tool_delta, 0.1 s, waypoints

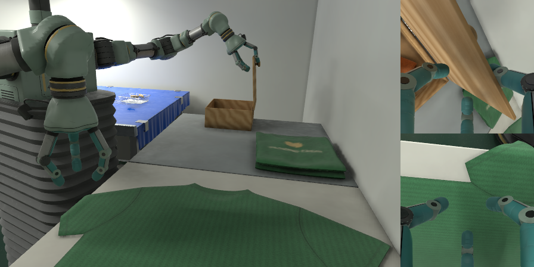R -231 257 543, 0 100 0, 60 0 80, 57, tips 0 -36 147, 32 18 147, -32 19 147. L 225 122 1392, 64 76 -13, 74 -65 -15, 56, tips 0 36 147, 31 -18 146, -31 -18 146. Base. Camera 408, 1 30 95, 100 -2 0

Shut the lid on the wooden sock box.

R500500500500500500499t500500500i500500500m500500500 L502411462485499501499t500500500i500500500m499500500 B500500499
